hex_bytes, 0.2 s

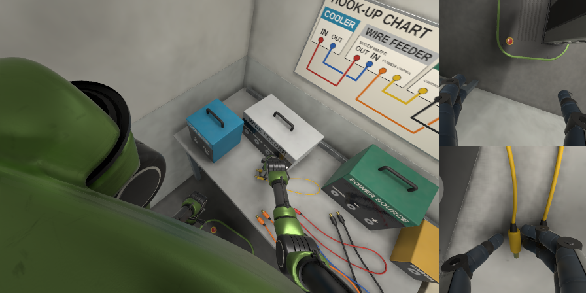R 248 952 370, -9 100 3, -32 0 -95, 25, tips 0 -22 146, 12 20 146, -12 21 147. L -141 1086 127, 1 100 1, -54 1 -84, 126, tips 0 75 145, 12 -74 147, -12 -74 147. Base. Head 32 61. Camera 1829, 0 87 48, 100 0 0

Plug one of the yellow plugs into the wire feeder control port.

8088057F88737FD7F5CBE800800800800800800800800800800800800800800800000800800800800800800800800800800800800800800
